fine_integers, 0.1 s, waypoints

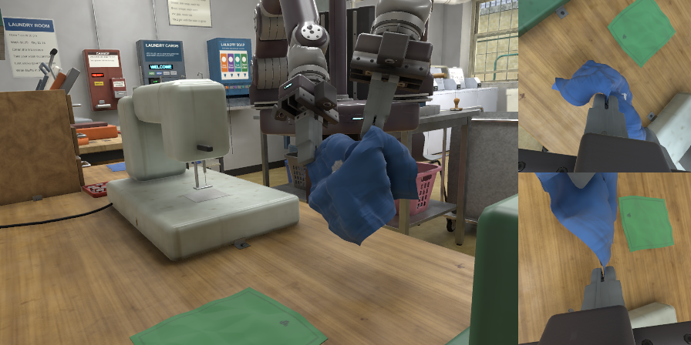R 602 0 930, 62 7 -78, 68 -56 48, 2. L 647 90 974, 43 -23 -87, -3 -97 24, 2. Camera 1152 81 1029, -94 -28 -21, -27 96 -6
60200,-43,93009,24150,13226,8926,177,64719,9002,97428,28283,281,6449,204

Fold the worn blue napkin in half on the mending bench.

61731,-879,94363,23562,14128,7964,383,66404,8424,97297,27879,-1750,6668,298
